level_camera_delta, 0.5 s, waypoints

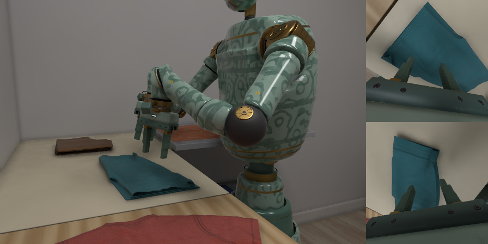R -137 227 1004, -25 96 -10, 58 23 78, 57. L -81 228 817, -13 99 -2, -82 -9 57, 58. Base. Camera 1125, 0 17 99, 100 0 0

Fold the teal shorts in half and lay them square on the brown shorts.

R531513461512453503503 L427518520499540491502 B500500500
